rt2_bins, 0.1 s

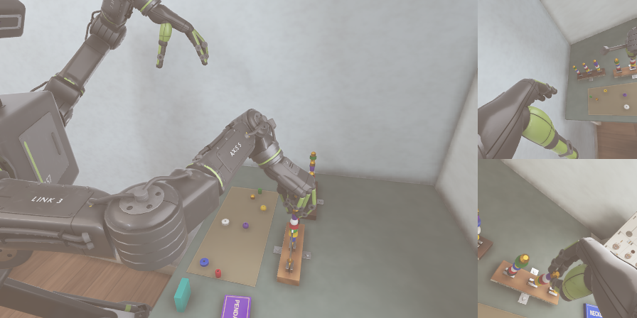R 627 -166 139, 0 0 -100, 82 -57 0, 4, tips 12 36 123, 24 55 125, 5 56 125, -10 42 56, -22 41 51. L 425 142 438, 0 0 -100, -100 0 0, 96, tips 15 12 123, 21 -106 124, 4 -106 125, -13 -107 122, -28 -104 102. Base. Camera 393 -632 544, 19 86 -47, 97 -24 -4

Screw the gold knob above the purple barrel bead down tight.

0 128 128 128 128 128 126 255 128 128 128 128 128 128 128 128 128 128 128 128 128 128 128 128 128 128 128 128 128 0 128 128 128 128 128 128 128 128 128 128 128 128 128 128 128 128 128 128
